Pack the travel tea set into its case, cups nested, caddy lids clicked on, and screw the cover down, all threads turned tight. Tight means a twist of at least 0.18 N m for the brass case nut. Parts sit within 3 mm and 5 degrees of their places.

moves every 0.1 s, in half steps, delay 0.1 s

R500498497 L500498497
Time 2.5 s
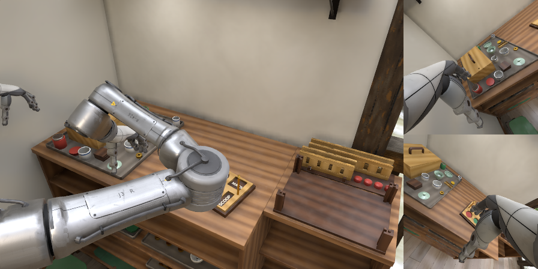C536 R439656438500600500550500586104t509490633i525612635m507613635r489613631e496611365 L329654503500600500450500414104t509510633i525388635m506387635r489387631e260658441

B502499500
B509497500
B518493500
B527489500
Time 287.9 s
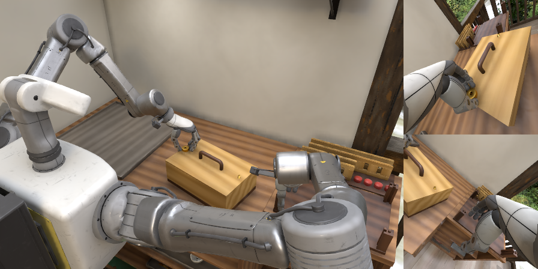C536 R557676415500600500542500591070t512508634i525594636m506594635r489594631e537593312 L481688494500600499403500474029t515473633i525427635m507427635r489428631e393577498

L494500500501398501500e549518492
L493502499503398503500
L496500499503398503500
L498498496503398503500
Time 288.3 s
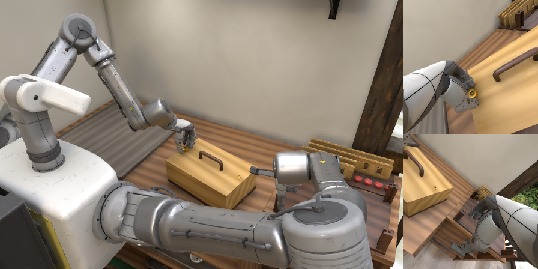C536 R557676415500600500542500591070t512508634i525594636m506594635r489594631e537593312 L481688494501600499446499416030t515473634i525427635m507426635r489426631e404577494

L498498496501398501500
L497498497501398501500e579516449
L497500497501400501500
L498498496501432501500
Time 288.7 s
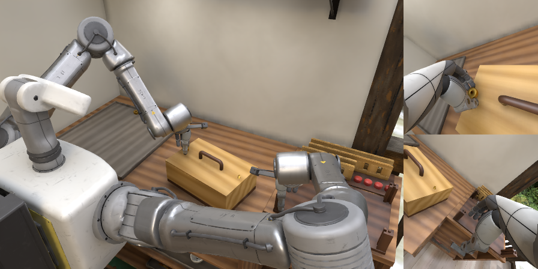C536 R557676415500600500542500591070t512508634i525594636m506594635r489594631e537593312 L481688494501600499516499401030t515473634i525427635m507426635r489426631e420578483

L498500496500470503500
hold
hold
L499498499t500498500
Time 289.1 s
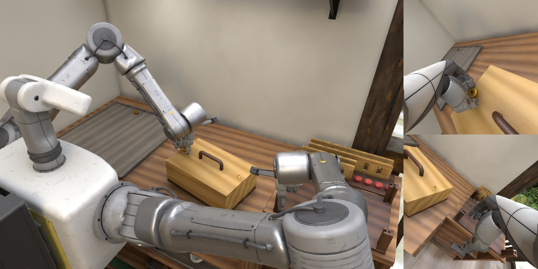C536 R557676415500600500542500591070t512508634i525594636m506594635r489594631e537593312 L481688494500600500546500411030t515473634i525427635m507426635r489426631e425580480

Lt501495500i500504500m500504500r500504500
Lt501495500
Lt501495500i500504500m500504500r500504500
Lt500498500i500501500m499500500r500505500
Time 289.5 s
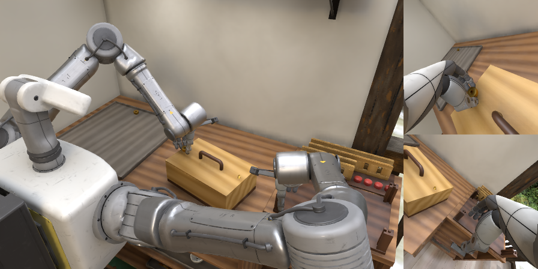C536 R557676415500600500542500591070t512508634i525594636m506594635r489594631e537593312 L481688494499600500545500411024t515469634i525429635m507429635r489429631e426581480

Lt501488496i499507498m500503499
Lt502477492i498513496m500506498
Lt503473490i498516495m500508497
L497498500501502499500t502474490
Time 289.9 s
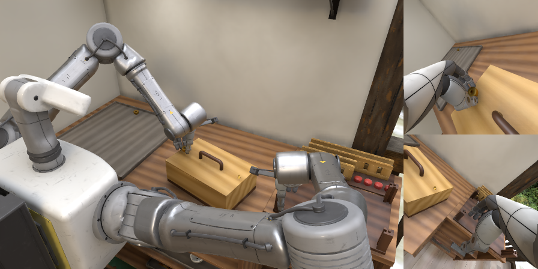C536 R557676415500600500542500591070t512508634i525594636m506594635r489594631e537593312 L481688494499600500545500411021t516467634i525430635m507430635r489434631e426581480

L499496501501532499500t502474490i498517495m499508497r500501500
L499496501500572500500t502474490e462480519
L497496503499596499500t502474490m500508497
L496496502499600499500t502474490i498515495e430488547
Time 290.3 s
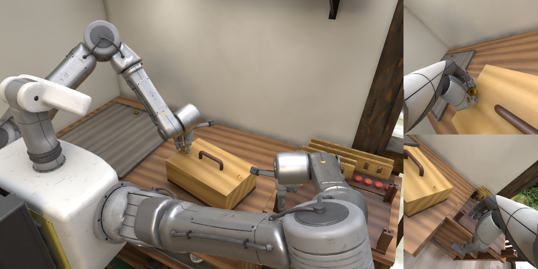C536 R557676415500600500542500591070t512508634i525594636m506594635r489594631e537593312 L481688494499600500523501403019t516466634i525431635m506431635r489435631e422578481

L497498500499602499500t502473490
L500498500499602499500t502473490e415510560
L500496500500602497500t502473490
L500496500500602497500t502473490e412526557
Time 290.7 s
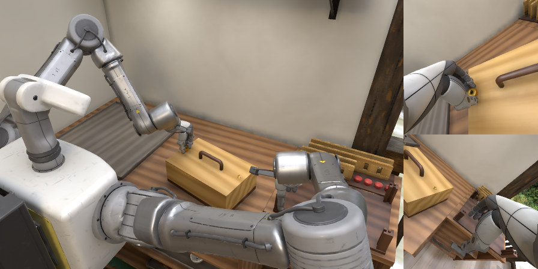C536 R557676415500600500542500591070t512508634i525594636m506594635r489594631e537593312 L481689494499600500452500412019t516466634i525431635m506431635r489435631e406577492

L500498500499602499500t502473490
L500496500499602499500t502473490
L501496499499602499500t502473490
L501496499499604499500t502473490
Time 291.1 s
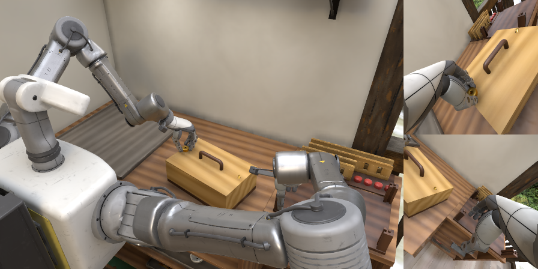C536 R556676415500600500542500591070t512508634i525594636m506594635r489594631e537593312 L481689494499600501406499466019t516467634i525432635m506431635r489435631e390582502

L501496499499604499500t502473490
L503496497499602499500t502473490e534514499
L501496496499602499500t501472490m500506498
L501496496497602500500t502472489i498512495e548550510
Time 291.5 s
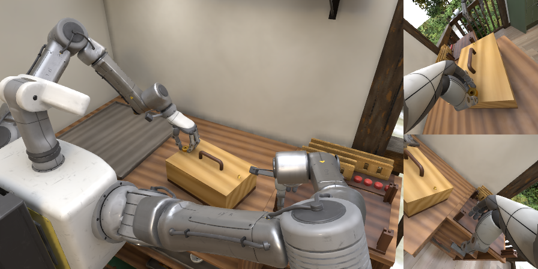C536 R557676415500600500542500591070t512508634i525594636m506594635r489594631e537593312 L481689494500600501408500538019t516468634i525433635m506432634r489435631e391583502

L501496496497602500500t501472489e544574520
L500496497499600501500t501471489i498512496e551578516
L500496497499570501500t501471489
Lt501472490
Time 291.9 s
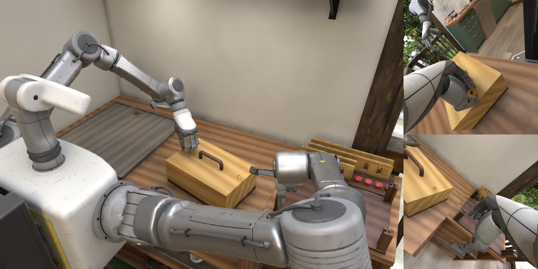C536 R557676415500600500542500591070t512508634i525594636m506594635r489594631e537593312 L481689495500600500456500590019t516467634i524432635m506432635r489435631e400595505

L500496494500508500500t501472490i499514495
Lt501473490
Lt500476492i499512496m501505498
Lt500490497i499505498m500502499
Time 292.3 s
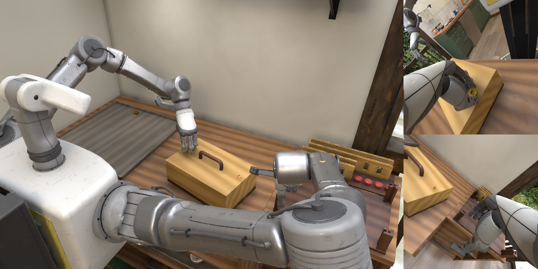C536 R557676415500600500542500591070t512508634i525594636m506594635r489594631e536593312 L481689495500600500468500595019t516467634i525432635m506432635r489435631e403597505

L497498494500498500500t500501500i499499500m500499500e497512506
L497498494500468500500r500499500e466506515
L498498496499428499500i500498501m500499500r500498500
L497496497499404499500t500499499i500498500m500499500
L497496497499396499500t500500499i500497500m500497500r500497500
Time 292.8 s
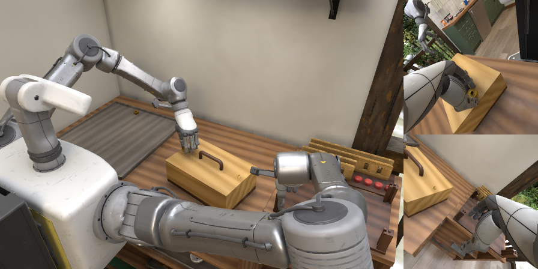C536 R557676415500600500542500591070t512508634i525594636m506594635r489594631e537593312 L481689494500600500446499584024t515471634i524430635m506431635r489434631e396596507

L497496497501396499500t500502499i500497500m500496500r500496500
L500498497501396499500i500498500m500497500
L499498499501396499500m500499500
L497498500501398499500r500496500
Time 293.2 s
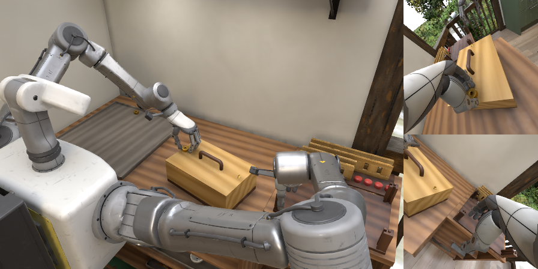C536 R557676415500600500542500591070t512508634i525594636m506594635r489594631e537593312 L481688494499600500403499526029t515472633i524427635m506427635r489430631e389585504

L496498502501428499500m500499500
Lt500500501
L496500502
Li500499500m501500500
